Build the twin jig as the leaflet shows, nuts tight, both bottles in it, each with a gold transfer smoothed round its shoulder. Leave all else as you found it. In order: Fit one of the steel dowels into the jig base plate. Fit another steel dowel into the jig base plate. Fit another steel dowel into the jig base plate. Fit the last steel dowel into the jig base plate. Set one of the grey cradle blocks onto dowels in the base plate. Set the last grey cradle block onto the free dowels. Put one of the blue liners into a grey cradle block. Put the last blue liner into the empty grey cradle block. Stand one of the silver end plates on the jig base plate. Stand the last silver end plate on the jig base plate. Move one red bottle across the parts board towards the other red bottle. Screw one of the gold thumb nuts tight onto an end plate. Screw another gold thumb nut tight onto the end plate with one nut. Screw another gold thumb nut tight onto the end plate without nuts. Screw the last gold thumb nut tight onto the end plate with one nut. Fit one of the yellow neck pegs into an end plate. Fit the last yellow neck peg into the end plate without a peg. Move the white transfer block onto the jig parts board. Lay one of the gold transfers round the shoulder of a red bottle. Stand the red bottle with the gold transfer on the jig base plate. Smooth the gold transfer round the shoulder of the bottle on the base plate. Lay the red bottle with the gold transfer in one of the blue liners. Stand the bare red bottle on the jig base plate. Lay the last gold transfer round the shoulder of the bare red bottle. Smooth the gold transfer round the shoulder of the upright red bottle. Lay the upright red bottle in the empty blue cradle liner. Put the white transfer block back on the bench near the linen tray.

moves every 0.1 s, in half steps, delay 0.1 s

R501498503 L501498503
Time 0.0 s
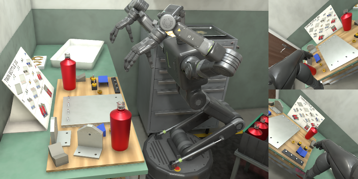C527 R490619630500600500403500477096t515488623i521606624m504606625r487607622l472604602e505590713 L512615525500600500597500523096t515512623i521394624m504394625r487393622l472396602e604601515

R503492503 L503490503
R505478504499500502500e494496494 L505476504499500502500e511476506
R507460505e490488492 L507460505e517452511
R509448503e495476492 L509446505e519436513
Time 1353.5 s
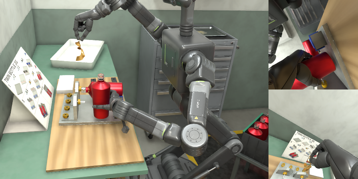C527 R447588535476597499403476505000t515540624i516554625m506544571r490541563l479540556e492556614 L469664528416530546452498413071t514498625i521411628m504412626r488411622l473400605e562650446

R510502497502494501500
R508500496502494501500
R507500498501496503500
R507500498501496503500
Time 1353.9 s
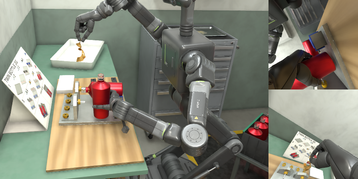C527 R448589534475597499403475500000t515540624i516554625m506544571r490541563l479540556e492557613 L469664528416530546452498413071t514498625i521411628m504412626r488411622l473400605e562650446

R506498500
R504498501 Lt499447490
hold
hold
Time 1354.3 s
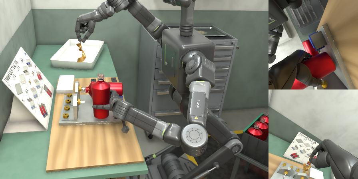C527 R449589533474597499403474499000t515540624i516554625m506544571r490541563l479540556e492557613 L469664528416529546452498413071t514498625i521411628m504412626r488411622l473400605e562650446

hold
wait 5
R502498505 L500494506
hold
hold
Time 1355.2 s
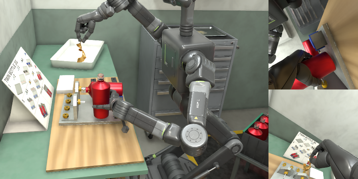C527 R449589533474597499403474499000t515540624i516554625m506544571r490541563l479540556e492557614 L469664528416529546452498413071t515498625i521411628m504412626r488412622l473400605e562651446

hold
R506498502500498500500 L504502501
R510498502500494500500 L502506501
R515498501500494500500 L501506503
R515498499500494500500 L499504502497500501500
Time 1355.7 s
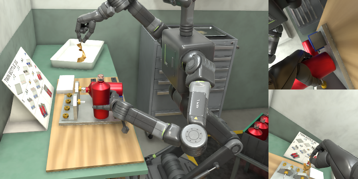C527 R450589533474597499403474497000t515540624i516554625m506544571r490541563l479540556e492557614 L469666528416529546452498413071t515498625i521411628m504412626r488412622l473400605e562651446

R518498498500492500500 L501502503t500447490l498501500
R518498496500492500500e505492504
R520498497500492500500
R522498499500492500500 Li499521500r500505500l499501501
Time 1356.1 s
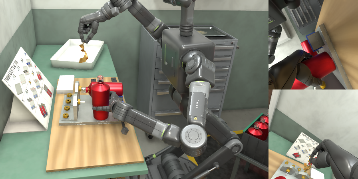C527 R453589532474597498404474492000t515540624i516554625m506544571r490541563l479540556e493555615 L469666528416529545452497413071t516498626i521411628m504412626r488412623l472402605e562651447

R522500497500490500500
R522500497500488500500
R525500496500488500500 Lt498447489l499499499
R527500497500488500500
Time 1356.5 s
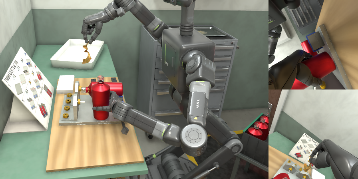C527 R458590531474597496405474484000t515540624i516554625m506544571r490541563l479540556e492555617 L469666528416530545452497413071t516498626i521411628m504412626r488412623l472402606e562651447

R527500495500488500500 Ll499496498
R528500493498488499500 Lt497447490l501507503
R530500494498486499500
R532498495500486500500 Ll501498499
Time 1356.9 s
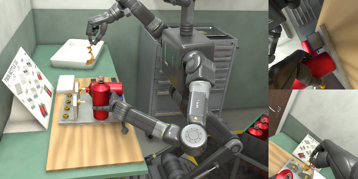C527 R463590529475597493407474476000t515540624i516554625m506544571r490541563l479540556e492556618 L469666528416530545452497413071t515497626i521410628m504412626r488411622l472403606e562651447

R532500495500486500500 Lm501521496l500501501
R532500493500486500500
R532500495500484500500 Ll500499500
R530500494500486500500 Lm501520496l500501501
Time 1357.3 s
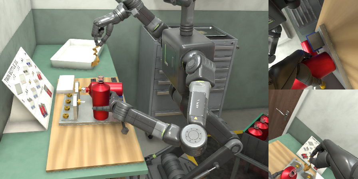C527 R470591527476597491410474466000t515540624i516554625m506544571r490541563l479540556e492556619 L469666528416530545452497413071t515498626i521411628m505412626r488412622l472402606e562651447

R527500495500488500500e503496503
R527500495500488500500
R527500497500488500500 Ll500499500
R525500496498488499500
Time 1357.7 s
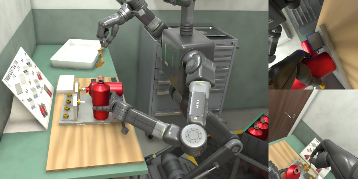C527 R475591525477597489413474457000t515540624i516554625m506544571r490541563l479540556e492555620 L469667528416530546452497413071t515498626i521411628m505412626r488411622l472402606e562651447

R523500496498488499500
R520498497500490500500 Ll500502501
R520498499500492500500
R520500497500492500500
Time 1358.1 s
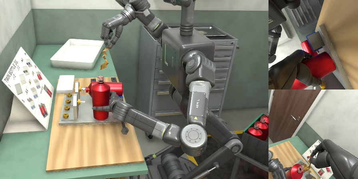C527 R479592524478597487417474451000t515540624i516554625m506544571r490541563l479540556e492556620 L469666528416530546452497413071t515498626i521411628m505412626r488411622l472400605e562651447

R518500498500492500500
R515500499500492500500
R515502499500494500500
R513504498500494500500
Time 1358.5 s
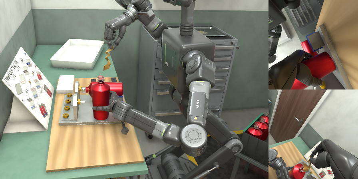C527 R483592523479597486420474446000t515540624i516554625m506544571r490541563l479540556e491556620 L469666528416530546452497413071t515498626i521411628m505412626r488411622l472401605e562651447

R513512500
R510518502500496500500
R506522502
R503522503
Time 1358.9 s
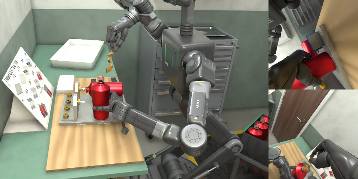C527 R485595522479597485422474443000t515540624i516554625m506544571r490541563l479540556e490558620 L469666528416530545452497413071t515498626i521411628m505412626r488411622l472401605e562651447

R503522503e498502499
R503520503
R503518503
R501522503
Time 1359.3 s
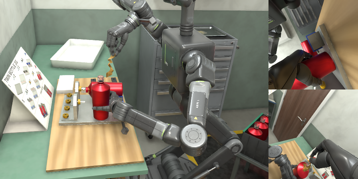C527 R485600522479597485422474443000t515540624i516554625m506544571r490541563l479540556e490558620 L469666528416530546452497413071t515498626i521411628m505412626r488411622l472401605e562651447

R501522503
R503520503
R503520503
R501518503
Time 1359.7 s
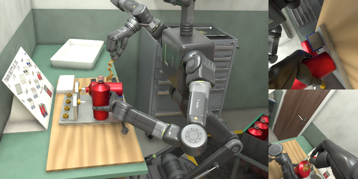C527 R485605522479597485422474443000t515540624i516554625m506544571r490541563l479540556e488560619 L469666528416530546452497413071t515498626i521411628m505412626r488411622l472401605e562651447

R501510503
hold
hold
hold
hold
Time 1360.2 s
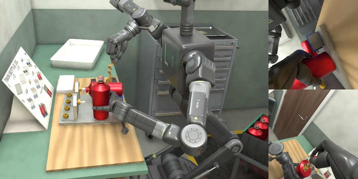C527 R485608522479597485422474443000t515540624i516554625m506544571r490541563l479540556e488561619 L469666528416530545452497413071t515498626i521411628m505412626r488411622l472401605e562651447

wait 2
R503504503
R501510503 Lr500505499l500503501
R501512503
R501510503
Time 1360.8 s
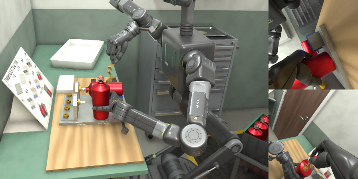C527 R485609522479597485422474443000t515540624i516554625m506544571r490541563l479540556e487562618 L469666528416530545452497413071t515498626i521411628m505412626r488412622l472401605e562651447

R501512503 Lr500501500l500504502
R501512504 Lr500499500
R500512506 Lr500501500l500503501
R497510508 Lr501506500l500502501
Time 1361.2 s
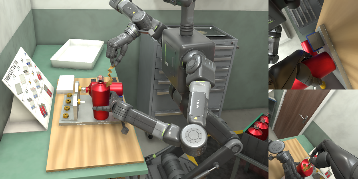C527 R485612522479597485422474443000t515540624i516554625m506544571r490541563l479540556e486563618 L469666528416530545452497413071t516498626i521411628m505412626r488411622l472402606e562651447

R495508507e501500504
R495506509 Lm500520496r500504500
R494506511
R494504511
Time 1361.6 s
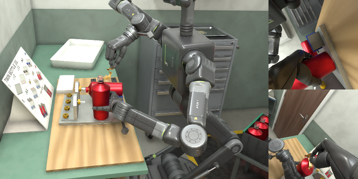C527 R483614523479597485422474443000t515540624i516554625m506544571r490541563l479540556e486564620 L469666528416530545452497413071t516498626i521411628m504412626r488411622l472402606e562651446

R494506511
R494504511
R497502508
hold
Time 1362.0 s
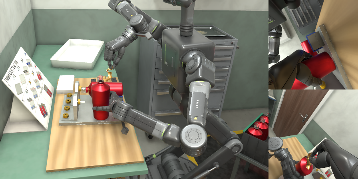C527 R482616525479597485422474443000t515540624i516554625m506544571r490541563l479540556e485565621 L469666528416530545452497413071t516498626i521411628m504412626r488411622l472402606e562651446

hold
hold
R501498503 Lt496447489r501503500l500502501
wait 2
R506496502 Lr500504500l500502501
R511492500
R511492498
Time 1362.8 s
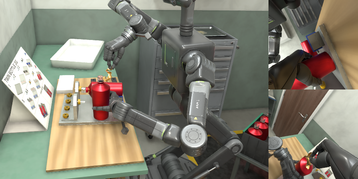C527 R482616525479597485422475443000t515540624i516554625m506544571r490541563l479540556e485564621 L469667528416530545452497413071t515498625i521411628m504412626r488411622l472402606e562651446

R511492500
R511492500
R511492500
R511492500
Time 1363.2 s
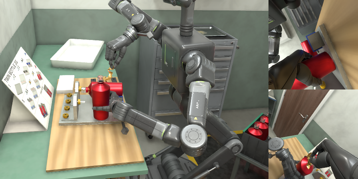C527 R484614524479597485422474443000t515540624i516554625m506544571r490541563l479540556e486564620 L469667528416530545452497413071t515498625i521411628m504412626r488411622l472402606e562651446

R511492500
R508494501
hold
hold
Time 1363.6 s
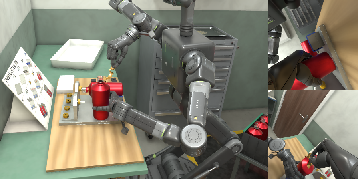C527 R485613524479597485422474443000t515540624i516554625m506544571r490541563l479540556e486563619 L469667528416530545452497413071t515498625i521411628m504412626r488411622l472402606e562651446

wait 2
R506498502
R508498501
R510498502
R510498502
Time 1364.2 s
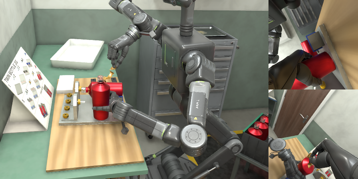C527 R486614523479597485422474443000t515540624i516554625m506544571r490541563l479540556e487563618 L469667528416530545452497413071t515498625i521411628m504412626r488411622l472402606e562651446

R511498500 Lt495447489m501520496l499501501
R511498500
R510498502
R510496502
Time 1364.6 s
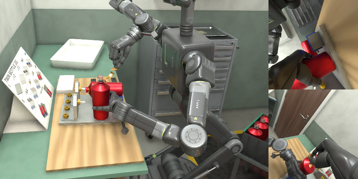C527 R488614523479597485422474443000t515540624i516554625m506544571r490541563l479540556e487562617 L469667528416530545452497413071t515498625i521411628m504412626r488411622l471401605e562651446

R510496502
R508498501
R508498501
R511498500
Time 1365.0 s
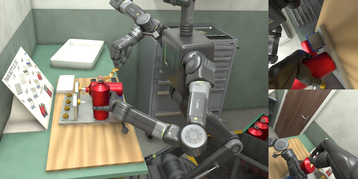C527 R490614523479597485422474443000t515540624i516554625m506544571r490541563l479540556e487562616 L469667528416530545452497413071t515498625i521411628m504412626r488411622l471401605e562651446

R511496500
R510498502
hold
hold
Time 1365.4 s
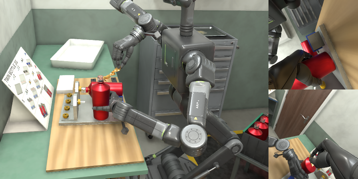C527 R491614522479597485422474443000t515540624i516554625m506544571r490541563l479540556e488561616 L469667528416530545452497413071t515498625i521411628m504412626r488411622l471401605e562651446

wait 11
Ll501502501
hold
hold
hold
hold
R506496502
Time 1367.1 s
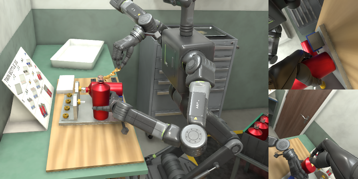C527 R491614522479597485422474443000t515540624i516554625m506544571r490541563l479540556e488561616 L469667528416530545452497413071t514498625i521411628m504412626r488411622l472401605e562651446

R508494503
R508492503
R508494503 Lt496448490r500505500l499501501
R508494503
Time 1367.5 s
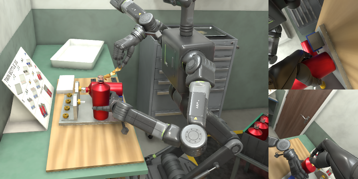C527 R492613522479597485422474443000t515540624i516554625m506544571r490541563l479540556e488561615 L469667528416530545452497413071t514498625i521411628m504412626r488411622l472401605e562651446

R508494503
R508494503
R508494503
R508494503
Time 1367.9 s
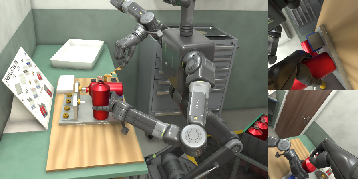C527 R494612522479597485422474443000t515540624i516554625m506544571r490541563l479540556e489560615 L469667528416530545452497413071t515498625i521411628m504412626r488411622l472401605e562651446

R508494503
R508494503
R508494503e506490500
R507494505
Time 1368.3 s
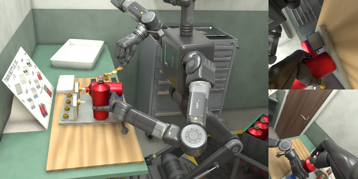C527 R495611522479597485422474443000t515540624i516554625m506544571r490541563l479540556e490559615 L469667528416530545452497413071t515498625i521411628m504412626r488411622l472401605e562651446

R507494505
R508494503
R508494503
R508494503
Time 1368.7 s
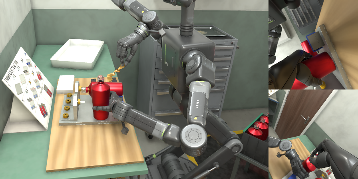C527 R496610522479597485422474443000t515540624i516554625m506544571r490541563l479540556e490558615 L469667528416530545452497413071t515498625i521411628m504412626r488411622l472401605e562651447

R508494503
R508494503
R506494502
Lt497448490l499502501
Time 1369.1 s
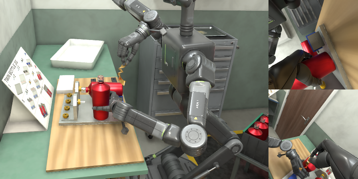C527 R497610522479597485422474443000t515540624i516554625m506544571r490541563l479540556e491558614 L469667528416530545452497413071t515498625i521411628m504412626r488411622l472401605e562651447

R503496503
R503498503
hold
hold
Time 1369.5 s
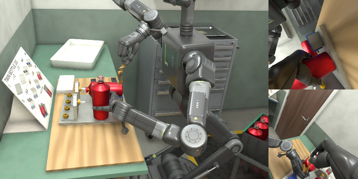C527 R497609522479597485422474443000t515540624i516554625m506544571r490541563l479540556e491558614 L469667528416530545452497413071t515498625i521411628m504412626r488411622l471401605e562651447

hold
hold
hold
hold
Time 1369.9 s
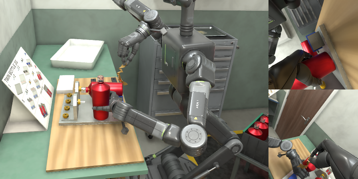C527 R497610522479597485422474443000t515540624i516554625m506544571r490541563l479540556e491558614 L469667528416530545452497413071t515498625i521411628m504412626r488411622l471401605e562651447

hold
hold
hold
hold
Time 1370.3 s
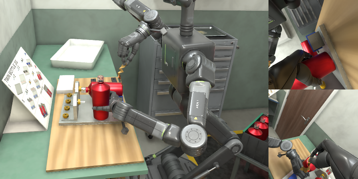C527 R497610522479597485422474443000t515540624i516554625m506544571r490541563l479540556e491558614 L469667528416530545452497413071t515498625i521411628m504412626r488411622l471401605e562651447

hold
hold
hold
hold
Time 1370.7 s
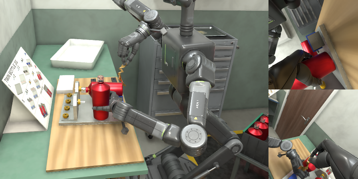C527 R497610522479597485422474443000t515540624i516554625m506544571r490541563l479540556e491558614 L469667528416530545452497413071t515498625i521411628m504412626r488411622l471401605e562651447

hold
hold
hold
Ll500503501
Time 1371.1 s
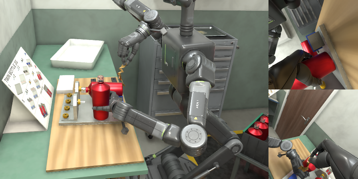C527 R497610522479597485422474443000t515540624i516554625m506544571r490541563l479540556e491558614 L469667528416530545452497413071t515498625i521411628m504412626r488411622l471401605e562651447

hold
hold
Lt497447490r500503500l500503501
hold
hold
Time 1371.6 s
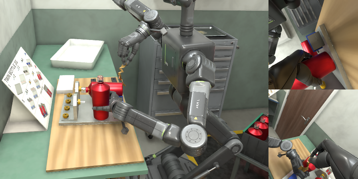C527 R497610522479597485422474443000t515540624i516554625m506544571r490541563l479540556e491558614 L469666528416529545452497413071t516498626i521411628m504412626r488412622l472402606e562651446

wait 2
R501498503500502500500
R499498504500504500500
R497498503499506502500
R497496503497508501500
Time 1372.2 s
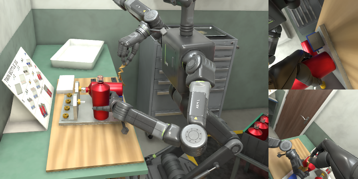C527 R496610522478597486420474445000t515540624i516554625m506544571r490541563l479540556e491557614 L469666528416529545452497413071t516498626i521411628m504412626r488412622l472402606e562651446

R497496503498508499500
R497498503500508500500
R496498505500510500500
R496498505500512500500
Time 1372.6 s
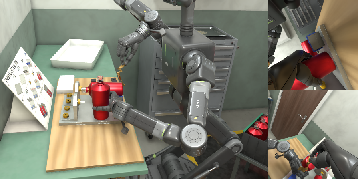C527 R495609523478597487417474451000t515540624i516554625m506544571r490541563l479540556e492557612 L469666528416530545452497413071t516498626i521411628m504412626r488412622l472402606e562651446

R494496504500512500500 Lt495447489
R495496502500510500500
R495498502500512500500
R494498504500514500500
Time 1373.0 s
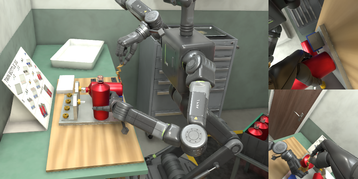C527 R494609523477597489413474458000t515540624i516554625m506544571r490541563l479540556e493556610 L469666528416530545452497413071t516498625i521411628m504412626r488412622l472402606e562651446

R492498504500514500500
R492498505500514500500
R492498505499516502500
R492496505499516502500
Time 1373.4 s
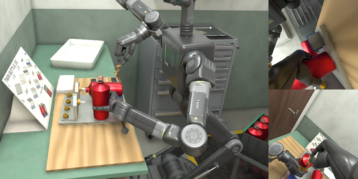C527 R492609524475597491409474468000t515540624i516554625m506544571r490541563l479540556e495555608 L469666528416530545452497413071t516498625i521411628m504412626r488412622l472402606e562651446

R492496504500518500500
R492498504500518500500
R490498503500518500500
R490498505500518500500e512492483
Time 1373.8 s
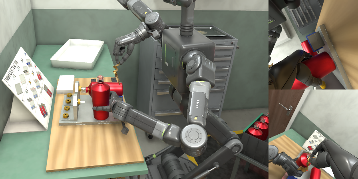C527 R490609524475597494406474480000t515540624i516554625m506544571r490541563l479540556e496555604 L469666528416529545452497413071t516498625i521411628m504412626r488412622l472402606e562651446

R490498505500518500500
R492498505500518500500
R492498504500516500500
R492496504500516500500
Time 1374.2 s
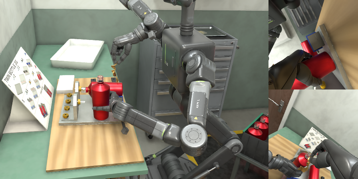C527 R488609524474597498404474492000t515540624i516554625m506544571r490541563l479540556e498554601 L469666528416529545452497413071t516498625i521411628m504412626r488412622l472402606e562651447

R490496505500516500500
R492498505499516502500 Lt494447489i500521500r501503500l501502501
R494498504499514502500
R494498504500514500500 Lr501504500l500501500
